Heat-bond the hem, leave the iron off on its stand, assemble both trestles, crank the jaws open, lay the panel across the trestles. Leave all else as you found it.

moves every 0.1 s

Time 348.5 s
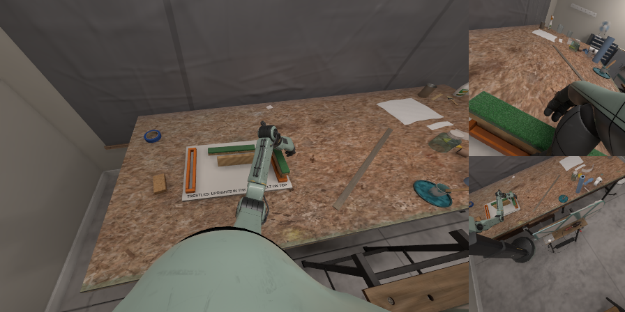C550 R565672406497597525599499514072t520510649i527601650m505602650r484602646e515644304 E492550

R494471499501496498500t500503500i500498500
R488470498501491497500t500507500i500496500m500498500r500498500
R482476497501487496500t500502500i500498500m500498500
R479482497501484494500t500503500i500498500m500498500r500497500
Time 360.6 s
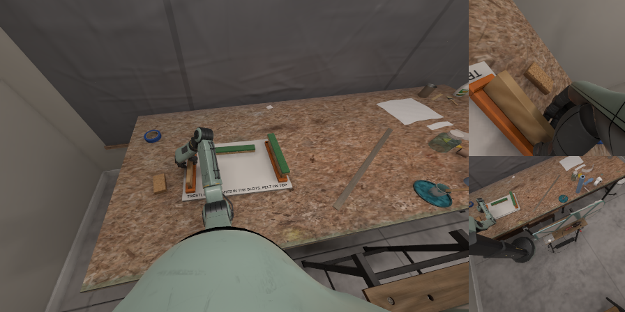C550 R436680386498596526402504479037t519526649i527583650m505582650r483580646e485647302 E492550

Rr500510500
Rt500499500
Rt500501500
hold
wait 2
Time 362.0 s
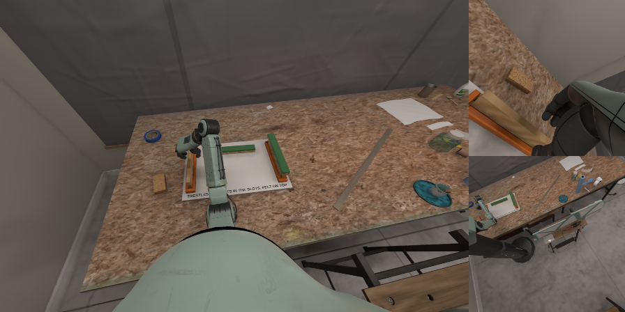C550 R444659385499596528400498502047t520523649i528590650m505590650r483590646e488648301 E492550

R521479500500517504500t500496500i500504500m500504500r500504500
R521481501499517503500t500499500i500501500m500501500r500501500
R521484502499517503500t500496500i500503500m501503500r500504500
R521486504499517503500t500499500i500500499m501500500r500501500
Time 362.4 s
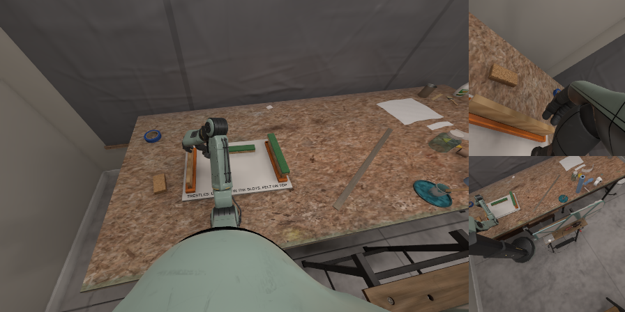C550 R454650385501596527404493528053t519520649i528592650m505593650r483593646e492650299 E492550

R520489506499517502500t500496500i500504500m500504500r500504500
R520492509499517502500t500499500i500501500m500501500r501500500
R520496511499517501500t500496500i500504500m500504500r500503500
R520499512499517501500t500499500i500501500m500501500r500501500
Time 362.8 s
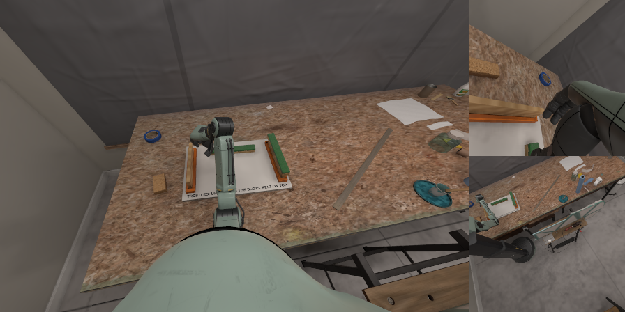C550 R463646389504597525415490552059t519517649i528595650m505595650r484596646e494650299 E492550

R520502514499517501500t500496500i500504500m500504500r500504500
R520506517499517501500t500499500i500501500m500501500r500501500
R519509519499517500500t500496500i500504500m500504500r500504500
R519512521498518499500t500496500i500504500m500504500r500504500
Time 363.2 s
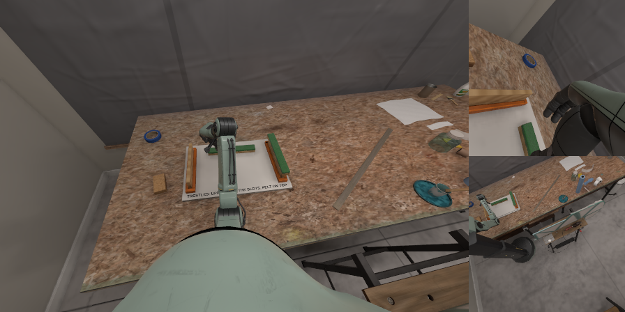C550 R472649396509597521432490573065t519514649i528598650m505598650r484599646e495650299 E492550

R519515522498518499500m500503500
R519517524499517499500
R519520525499517498500
R518523526499517497500
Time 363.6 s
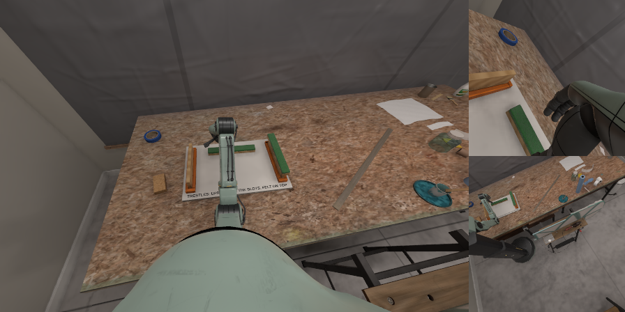C550 R481656406515598514454494589071t519511649i528602650m505601650r484602646e495648302 E492550

R518525528499517497500
R518526529499517496500
R517526528499516496500
R515524526499514496500
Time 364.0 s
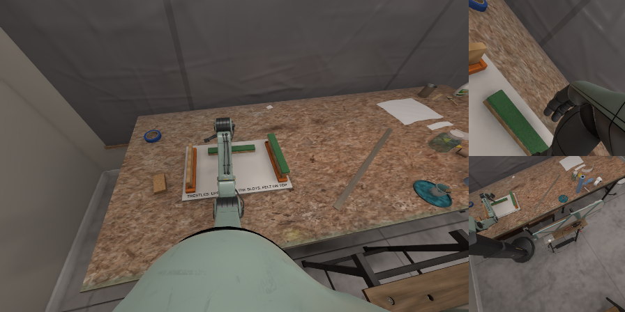C550 R489668418522597506478499598071t519511649i528602650m505601650r484602646e494644307 E492550

R511518519500511497500
R506511511501506497500
R502505505501502498500
hold
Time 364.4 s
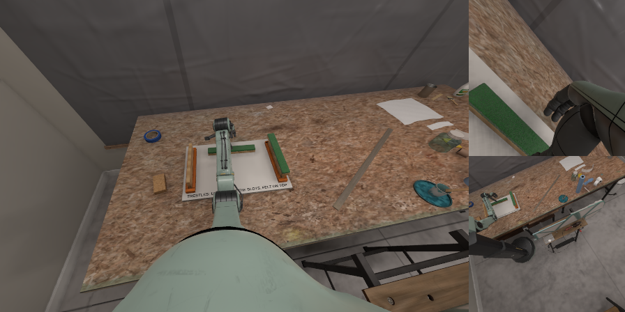C550 R493673424526597502489500599071t519511649i528602650m505601650r484602646e493641311 E492550

hold
hold
R500508500
R500516500
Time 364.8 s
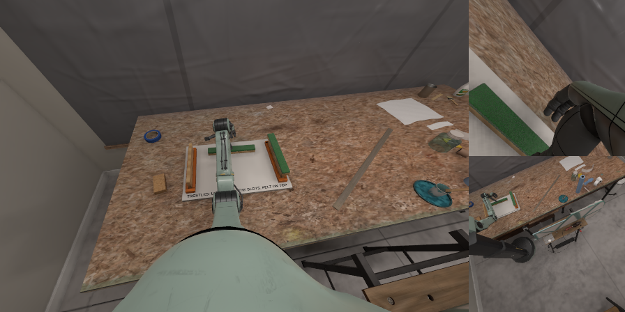C550 R493674424526597503489500599071t519511649i528602650m505601650r484602646e493641310 E492550

R501525500
R502529500
R502527500
R501522500
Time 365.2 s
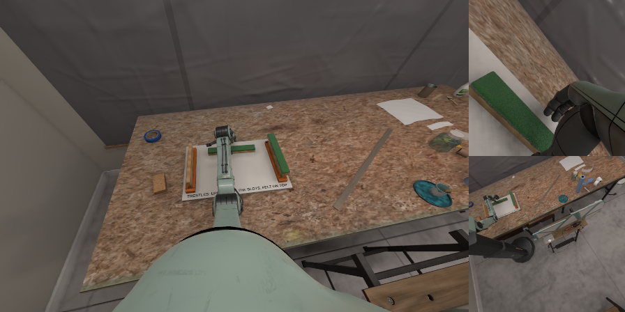C550 R494686424526597503489500599071t519511649i528602650m505601650r484602646e493643308 E492550

R500516500
R500511500
R499505500
hold
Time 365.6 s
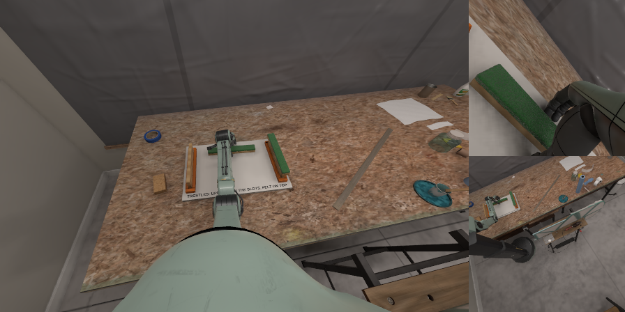C550 R494691424526597503489500599071t519511649i527601650m505601650r484602646e493644307 E492550

hold
R500501500t500502500i500498500m500498500r500498500
Rt500505500i500495500m500495500r500495500
Rm500495500
Rt500504500i500495500m500495500r500495500
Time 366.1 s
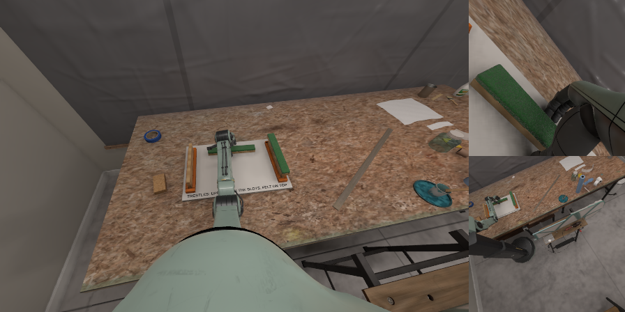C550 R494691424526597504489499599065t519515649i527600650m505597650r484598646e493644307 E492550

Rt500504500i500495500m500495500r500495500
Rm500495500r500495500
Rt500504500i500495500m500495500r500495500
Rt500504500m500495500r500495500
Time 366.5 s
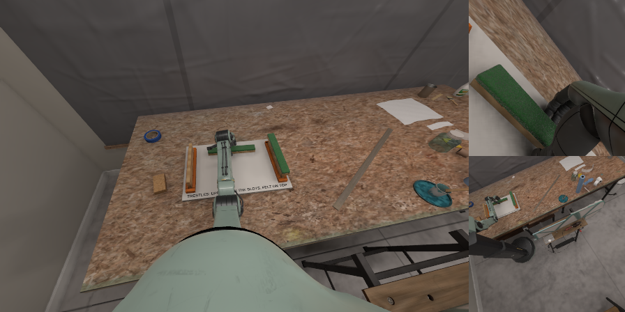C550 R494691424526597504489499599057t519519649i527598650m505591650r484592646e493644307 E492550

Rt500504500i500495500m500495500r500494500
Rt500504500m500495500r500494500
Rt500504500i500495500m500495500r500494500
Rt500504500i500495500m500495500r500494500
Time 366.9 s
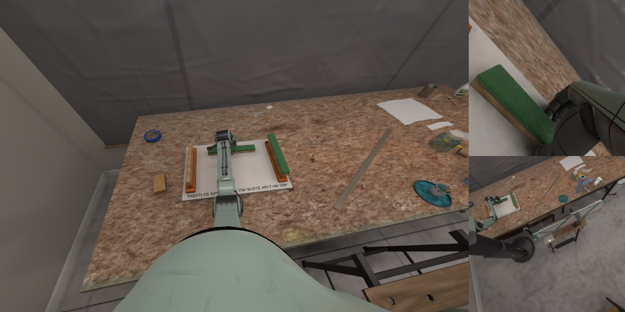C550 R494691424526597504489499599048t519524649i527596650m505585650r484585646e493644307 E492550

Rt500504500i500495500m500499500r500498500
Rt500499500i500495500r500500499
Ri500495500
Ri500494500
hold
Ri501494500
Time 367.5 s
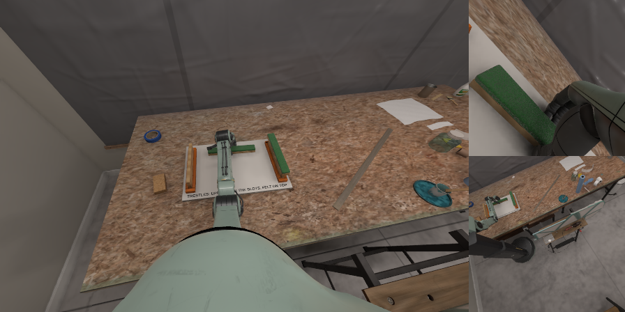C550 R494691424526597504489499599046t519523649i527592651m505584650r484584645e493644307 E492550

Ri501493500
hold
Ri500492499
Ri500491499
hold
Ri500493500
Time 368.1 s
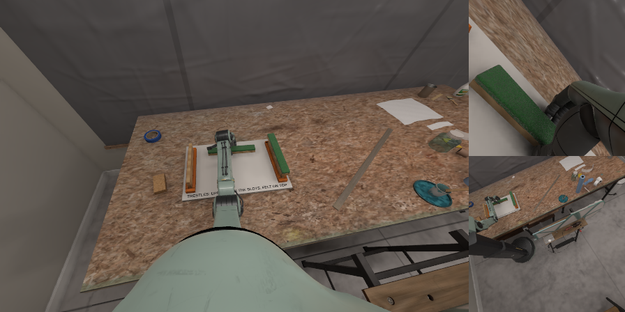C550 R494691424526597504489499599043t519523649i527585650m505584650r484584645e493644307 E492550

Ri500494500
Ri500493500
Ri500491499
Ri500490499
Rt500504500i500495499m500499500
